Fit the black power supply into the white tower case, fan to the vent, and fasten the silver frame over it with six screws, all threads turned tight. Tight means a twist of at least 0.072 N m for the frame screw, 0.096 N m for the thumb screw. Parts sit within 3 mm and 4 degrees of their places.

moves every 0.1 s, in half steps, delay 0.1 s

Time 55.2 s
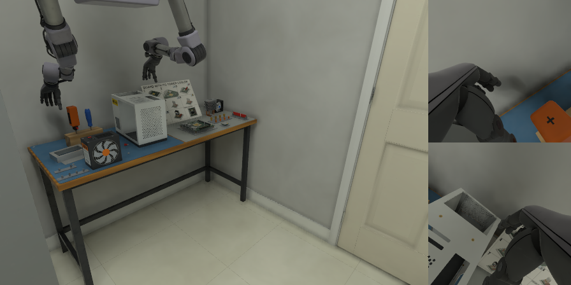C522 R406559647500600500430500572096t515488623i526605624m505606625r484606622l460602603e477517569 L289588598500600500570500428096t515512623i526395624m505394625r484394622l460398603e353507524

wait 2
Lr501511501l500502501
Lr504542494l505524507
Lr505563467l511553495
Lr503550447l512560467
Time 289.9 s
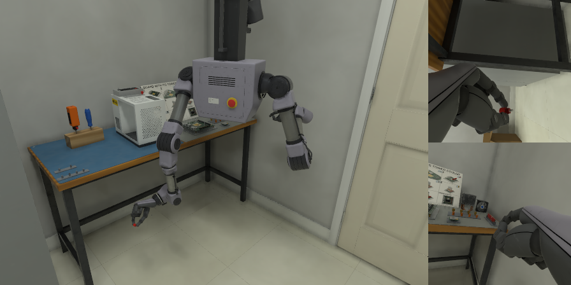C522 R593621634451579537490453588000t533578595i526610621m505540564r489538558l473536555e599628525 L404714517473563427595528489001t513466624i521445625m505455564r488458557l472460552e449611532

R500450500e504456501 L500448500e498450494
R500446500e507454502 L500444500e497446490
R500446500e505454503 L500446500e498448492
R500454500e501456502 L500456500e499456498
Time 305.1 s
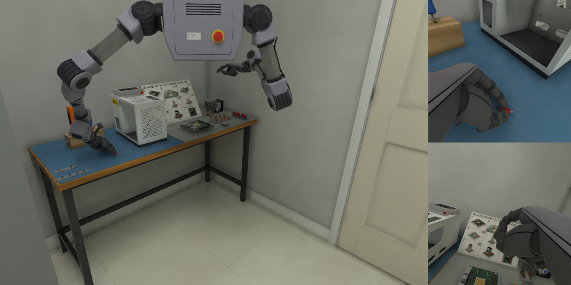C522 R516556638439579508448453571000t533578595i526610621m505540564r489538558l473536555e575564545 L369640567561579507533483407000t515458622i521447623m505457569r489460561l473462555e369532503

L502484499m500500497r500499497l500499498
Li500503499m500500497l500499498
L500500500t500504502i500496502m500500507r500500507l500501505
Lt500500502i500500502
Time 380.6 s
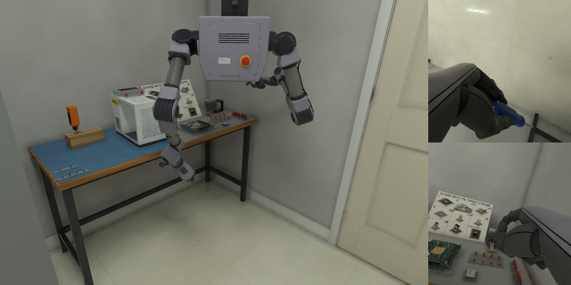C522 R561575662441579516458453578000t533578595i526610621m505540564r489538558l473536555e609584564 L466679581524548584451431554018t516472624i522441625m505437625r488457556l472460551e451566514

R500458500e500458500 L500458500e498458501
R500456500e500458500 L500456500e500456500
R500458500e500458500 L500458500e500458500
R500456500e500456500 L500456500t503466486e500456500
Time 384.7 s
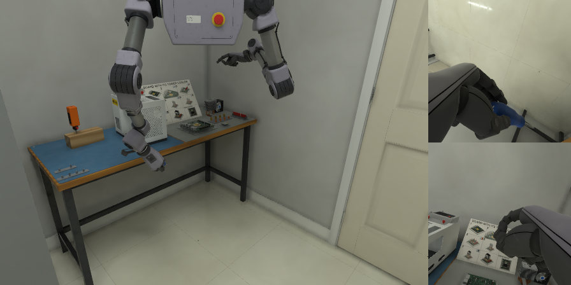C522 R516542637439579508448453571000t533578595i526610621m505540564r489538558l473536555e575550545 L431646544515548587446431548018t514472624i522441625m505437625r488457556l472460551e424532477

L474470503508532508500
L468462502511542510500
L464458503515548510500
L462454504517554510500
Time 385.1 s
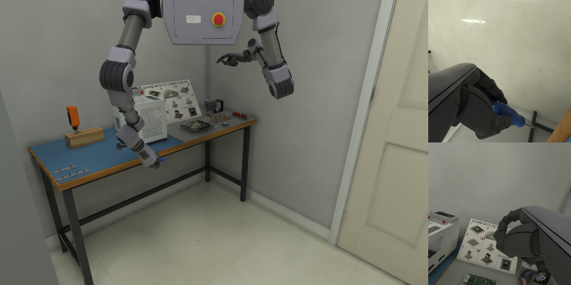C522 R516542637439579508448453571000t533578595i526610621m505540564r489538558l473536555e575550545 L426639544535544583464424555018t515472624i522441625m505437625r488457556l472460551e414528475

L462452504515558510500
L458452505515556509500
L455452508515558509500
L447454510515558509500
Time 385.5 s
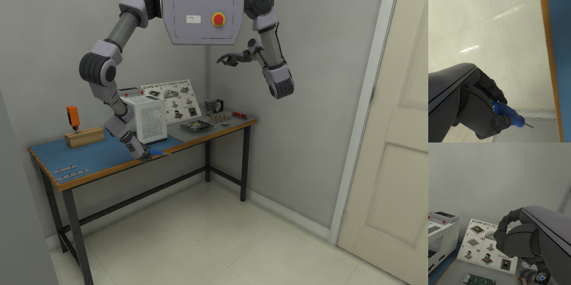C522 R516542637439579508448453571000t533578595i526610621m505540564r489538558l473536555e575550545 L419629544563539568492417555018t515472624i522441625m505437625r488457556l472460551e398522477

L440454516515558509500
L429454527513556509500
L417452539513558511500
L410452551514556513500
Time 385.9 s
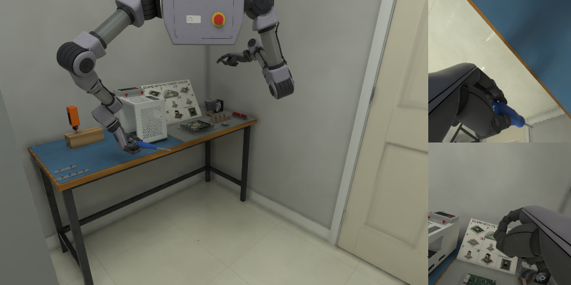C522 R516542637439579508448453571000t533578595i526610621m505540564r489538558l473536555e575550545 L404618548584539536523412542018t515472624i522441625m505437625r488457556l472460551e377514486

L406450560512554515500
L408448568513552519500
L412446575514550521500
L419446575516548523500
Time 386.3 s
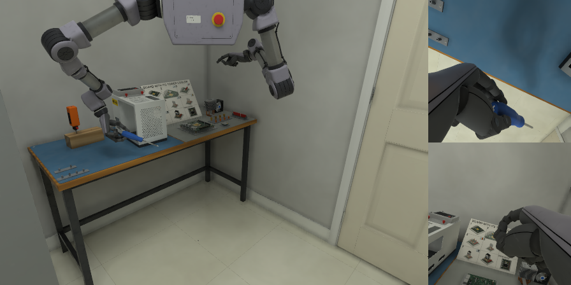C522 R515542637439579508448453571000t533578595i526610621m505540564r489538558l473536555e575550545 L385608560587549507547414521018t515472624i522441625m505437625r488457556l472460551e360503503

L422444581518548522500
L427446582519548524500
L431446583519548526500
L437450581522548527500
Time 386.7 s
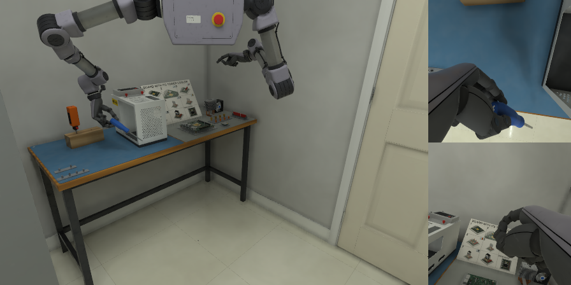C522 R516542637439579508448453571000t533578595i526610621m505540564r489538558l473536555e575550545 L368597576575564485563423490018t515472624i522441625m505437625r488457556l472460551e351492517

L437450583524548527500
L439454580526546528500
L438456579526544528500
L437460575527542530500
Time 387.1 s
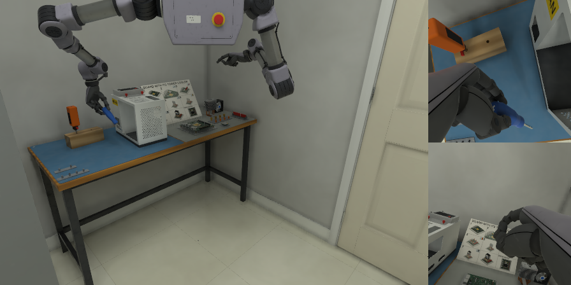C522 R516542637439579508448453571000t533578595i526610621m505540564r489538558l473536555e575550545 L356588590556579476568439459018t515472624i522441625m505437625r488457556l472460551e348486525

L435464573529540530500
L433468567529538532500
L432472562529534532500
L433480553527532532500
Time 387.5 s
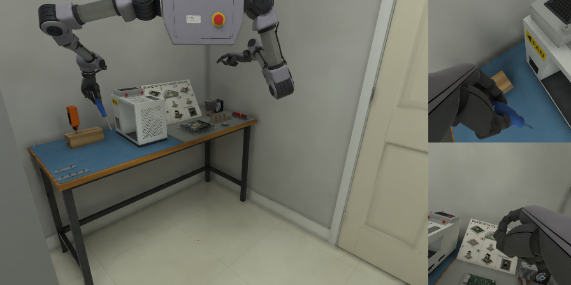C522 R516542637439579508448453571000t533578595i526610621m505540564r489538558l473536555e575550545 L341581605530593480563465431018t515472624i522441625m505437625r488457556l472460551e349487525

L434488547525528533500
L443500534522522529500
L450506524519518524500
L466510513513512517500
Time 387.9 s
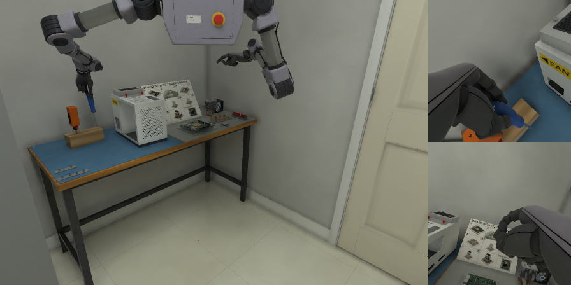C522 R516542637439579508448453571000t533578595i526610621m505540564r489538558l473536555e575550545 L327579614506599492553490416018t515472624i522441625m505437625r488457556l472460551e353499522

L479510508509506512500
L488508503506502507500
L492504502503502505500
hold
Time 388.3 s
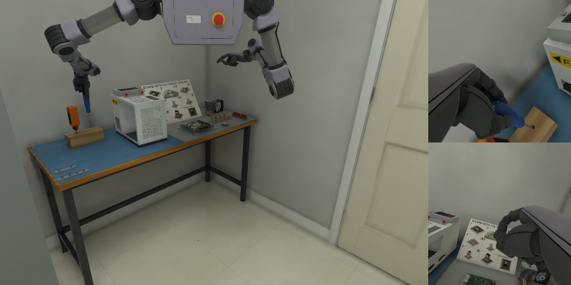C522 R516542637439579508448453571000t533578595i526610621m505540564r489538558l473536555e575550545 L323581616498600498549499413018t515472624i522441625m505437625r488457556l472460551e355504521

hold
hold
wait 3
L501500502
hold
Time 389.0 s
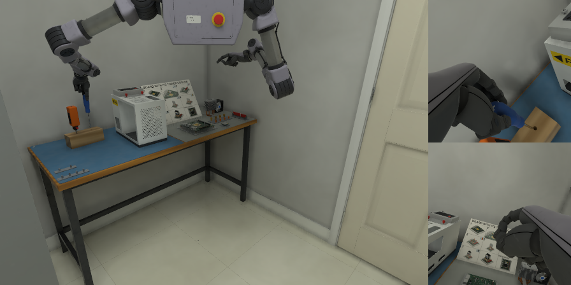C522 R516542637439579508448453571000t533578595i526610621m505540564r489538558l473536555e575550545 L322581616497600498549499413018t515472624i522441625m505437625r488457556l472460551e355505521

hold
hold
L500510500
L501520502
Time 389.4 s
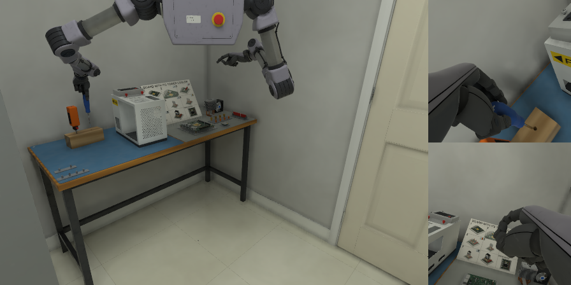C522 R515542637439579508448453571000t533578595i526610621m505540564r489538558l473536555e575550545 L322581616497600498549499413018t515472624i522441625m505437625r488457556l472460551e356506521

L502522501
L501520502
L498518501
L500516500
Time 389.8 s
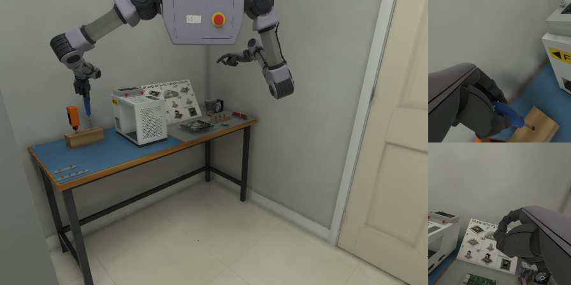C522 R516542637439579508448453571000t533578595i526610621m505540564r489538558l473536555e575550545 L322585617498600498549499413018t515472624i522441625m505437625r488457556l472460551e359513522

L502510501
hold
hold
hold
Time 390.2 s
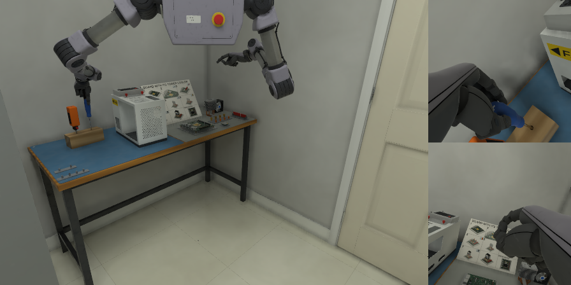C522 R516542637439579508448453571000t533578595i526610621m505540564r489538558l473536555e575550545 L323587617497600498549499413018t515472624i522441625m505437625r488457556l472460551e361515522

L500514500
L500528500
L500542500
L498546501
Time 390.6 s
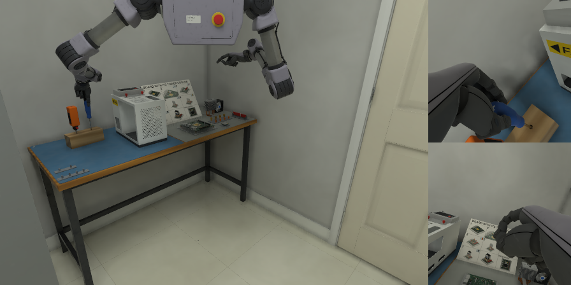C522 R516542637439579508448453571000t533578595i526610621m505540564r489538558l473536555e575550545 L323591617498600498549499413018t515472624i522441625m505437625r488457556l472460551e364520523

L500544500
L502534499
L500526500
L498516501
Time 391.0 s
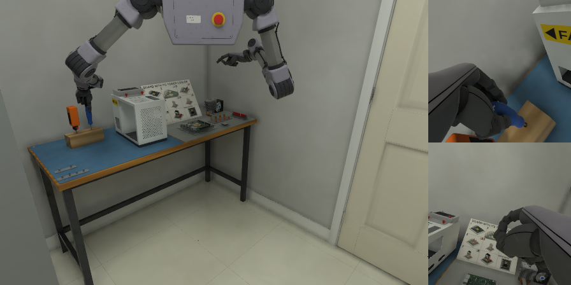C522 R516542637439579508448453571000t533578595i526610621m505540564r489538558l473536555e575550545 L323600617498600498549499413018t515472624i522441625m505437625r488457556l472460551e369527526

L500510500
hold
hold
hold
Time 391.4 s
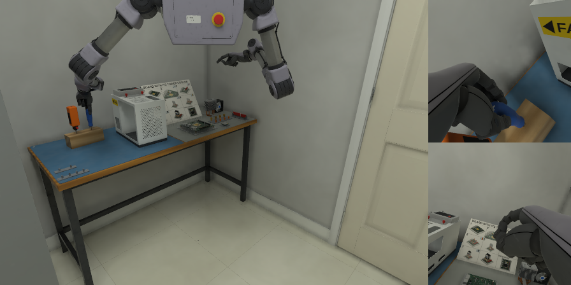C522 R516542637439579508448453571000t533578595i526610621m505540564r489538558l473536555e575550545 L323601617497600498549499413018t515472624i522440625m505437625r488457556l472460551e370528526

Lt502482495i500509497m500509496
Lt500501500i500501500m500501500
Li500499500m500499500
hold
Lt500499500i500499500m500499500
Lt500500499i500499500m500499500
Lt500504500i501495500m500495500
